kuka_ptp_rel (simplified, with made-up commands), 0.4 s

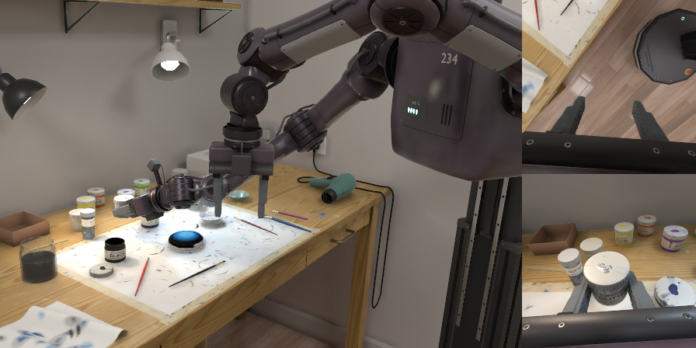R joints 14 47 -34 67 29 -47 -111, 576 -607 75, 53 -74 -41, -82 -58 0, 46. L joints 114 -9 -116 80 -64 29 -113, 462 -98 242, 0 0 -100, -92 39 0, 66. Torso joints 754. Camera 812 731 576, -41 -87 -28, -91 41 5

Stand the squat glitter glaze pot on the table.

R: PTP_REL {A1 6.07, A2 -8.06, A3 -4.35, A4 -14.94, A5 3.37, A6 2.80, A7 1.88}
R: GRIP(36.7)
L: PTP_REL {A1 0.04, A2 -0.08, A3 0.08, A4 0.06, A5 -0.05, A6 -0.04, A7 0.13}
